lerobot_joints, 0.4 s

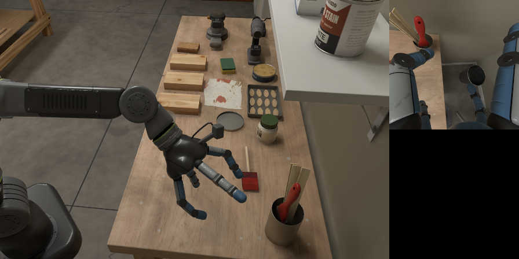R joints 12 -2 -20 101 141 -47 -14, 413 -386 272, 26 -69 -67, -96 -11 -26, 99, tips 0 -61 147, 113 0 131, 0 54 147, -113 0 131. Camera 150 -642 821, 44 56 -70, 78 -62 -1
{"j1.pos": 11.8, "j2.pos": -2.3, "j3.pos": -20.5, "j4.pos": 101.0, "j5.pos": 141.0, "j6.pos": -46.9, "j7.pos": -13.9, "grip.pos": 66, "thumb_x.pos": 0.0, "thumb_y.pos": -61.1, "thumb_z.pos": 147.0, "index_x.pos": 112.9, "index_y.pos": 0.0, "index_z.pos": 130.7, "middle_x.pos": 0.0, "middle_y.pos": 54.4, "middle_z.pos": 147.0, "ring_x.pos": -112.9, "ring_y.pos": 0.0, "ring_z.pos": 130.8}

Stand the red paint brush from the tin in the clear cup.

{"j1.pos": 16.1, "j2.pos": 7.1, "j3.pos": -21.2, "j4.pos": 91.9, "j5.pos": 159.9, "j6.pos": -36.9, "j7.pos": -47.0, "grip.pos": 48, "thumb_x.pos": 0.0, "thumb_y.pos": -49.1, "thumb_z.pos": 147.0, "index_x.pos": 114.7, "index_y.pos": 0.0, "index_z.pos": 129.0, "middle_x.pos": 0.0, "middle_y.pos": 35.2, "middle_z.pos": 147.1, "ring_x.pos": -114.7, "ring_y.pos": 0.0, "ring_z.pos": 129.0}
